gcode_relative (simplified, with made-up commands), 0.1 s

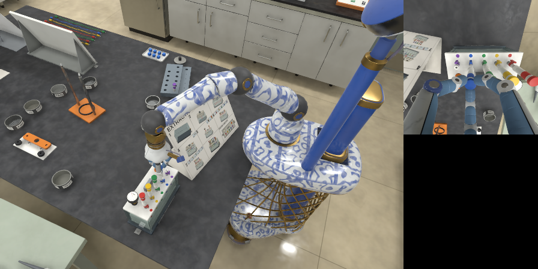R 499 403 1065, 1 0 -100, 63 78 1, 14, tips 0 -15 146, 13 7 146, -14 7 146. Base. Camera 228 877 1924, 15 -61 -78, -96 -29 4

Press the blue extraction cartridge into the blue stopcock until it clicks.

G91 G1 X0.1 Y0.1 Z-3.8 A0.0 B0.0 C0.0 S0.0
